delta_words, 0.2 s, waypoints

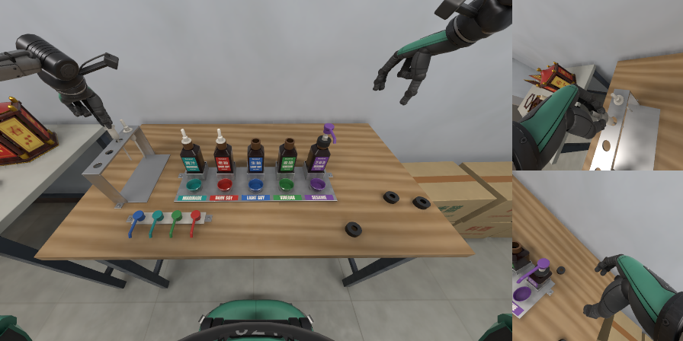R 353 187 452, -1 100 -1, -21 0 98, 72, tips 15 3 124, 24 90 126, 6 90 126, -10 40 66, -21 39 59. L -471 293 475, 0 100 0, 71 0 -70, 9, tips 15 -33 124, 24 -56 126, 6 -57 125, -10 -41 60, -22 -41 54. Base. Head 0 41. Camera 516, 0 74 68, 100 0 0

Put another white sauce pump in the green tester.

R right 0 tipaway 0 open 1t500500500i500500500m500500500r500501500l501500500 L right 5 up 104 tipaway 1 close 9t501495499i499504498m500502499r500500499l500500499 B500500500
